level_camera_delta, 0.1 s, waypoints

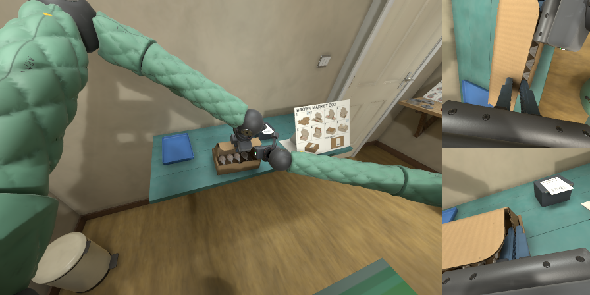R 192 487 605, -19 40 90, 98 2 20, 2. L 75 428 525, -10 88 46, 18 47 -86, 16. Base. Head 4 39. Camera 616, 0 63 77, 100 0 0

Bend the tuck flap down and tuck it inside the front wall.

R501500500499500500518 L500501500499500500499 E499500
